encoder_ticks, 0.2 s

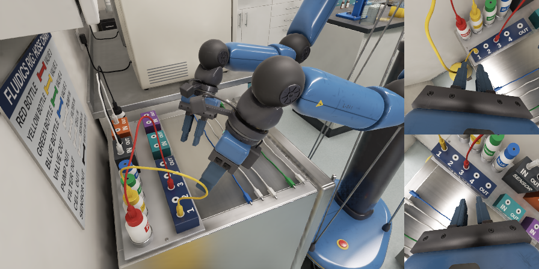R joints -15 29 79 7 -79 144, 680 -33 113, 43 23 -87, 73 -65 19, 23. L joints -3 30 86 5 -86 142, 704 164 162, 50 -11 -86, -60 -76 -25, 23. Torso joints 730. Base. Camera 799 458 517, -23 -75 -62, -94 35 -7
1882,2376,2950,2123,1144,3687,23,2013,2387,3031,2102,1072,3666,23,730,0,0,2048

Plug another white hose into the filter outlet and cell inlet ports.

1910,2369,2984,2092,1043,3603,23,1988,2382,3040,2056,1004,3610,23,730,0,0,2048
